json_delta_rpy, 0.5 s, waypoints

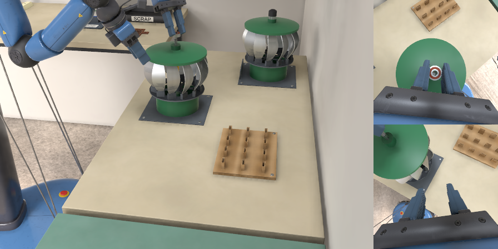R 512 -298 259, 46 21 -86, 42 -91 0, 46. L 620 -146 280, 24 -44 -87, -87 -49 0, 27. Base. Camera 604 -1564 750, 3 87 -50, 100 -4 -1

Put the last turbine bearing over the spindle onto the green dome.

{"right": {"position": {"x": 0.0, "y": 0.6, "z": 0.2}}, "left": {"position": {"x": -0.2, "y": 2.1, "z": -2.9}, "rotation": {"roll": -0.1, "pitch": -0.1, "yaw": 0.0}, "grip": 0.00}, "base": {"forward": -0.1, "left": 0.1, "turn_left": 0.0}}
